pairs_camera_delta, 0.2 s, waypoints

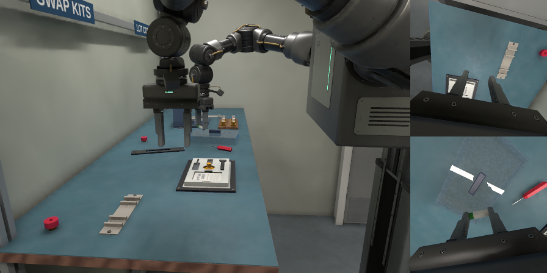R -14 -47 1184, 1 96 28, 54 23 -81, 41. L -66 9 606, 2 96 27, -99 -2 11, 45. Base. Camera 344, -2 -96 -27

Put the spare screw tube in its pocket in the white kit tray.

R: position x=+7 y=+22 z=-74 rotation rx=-0.5 ry=+9.7 rz=+2.3 grip=-3 | L: position x=+0 y=+0 z=+0 | base forward=+0 left=+0 turn_left=+0.0
